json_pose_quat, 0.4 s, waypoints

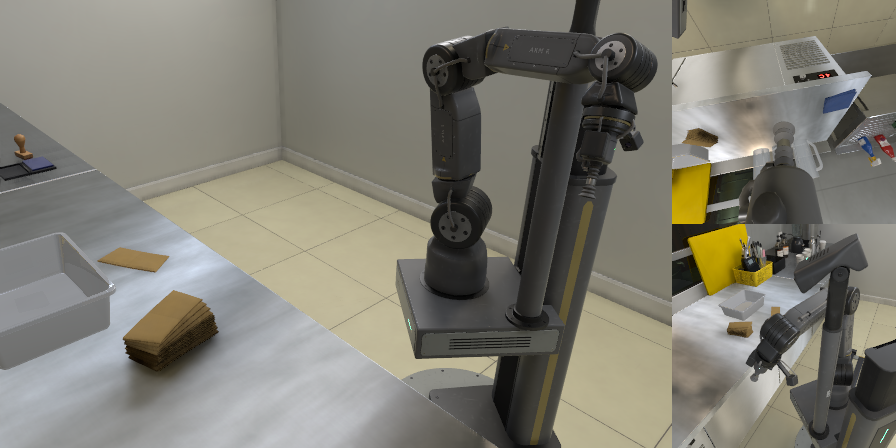R -9 371 292, 25 37 -89, -74 67 8, 40. Base. Camera 402 1105 630, -5 -89 -45, -100 5 0
{"arm": {"position": [-0.009, 0.371, 0.292], "rotation": [0.192, -0.386, 0.894, 0.125], "gripper": 0.040}, "base": [0.000, 0.000, 0.000]}

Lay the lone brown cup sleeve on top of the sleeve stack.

{"arm": {"position": [-0.009, 0.372, 0.292], "rotation": [0.192, -0.386, 0.894, 0.126]}, "base": [0.057, -0.069, 0.229]}
